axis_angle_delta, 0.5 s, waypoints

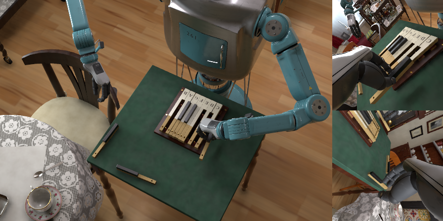R 477 -266 922, 41 -3 -91, 32 94 11, 22, tips 15 28 124, 21 65 125, 4 65 125. L 424 179 897, 0 0 -100, 6 100 0, 7, tips 16 -36 124, 21 -59 125, 3 -57 125. Base. Camera 1110 453 2406, -41 -27 -87, -49 87 -4

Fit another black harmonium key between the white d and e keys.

right position: 0.0 0.0 0.0; thumb: 0.0 0.0 0.0; index: 0.0 0.0 0.0; middle: 0.0 0.0 0.0
left position: -5.1 -7.7 -0.9; rotation: -0.32 0.19 -0.93 3.0; gripper: 0.0; thumb: 0.0 -1.4 -0.5; index: 0.0 0.6 -0.2; middle: 0.1 0.6 -0.3
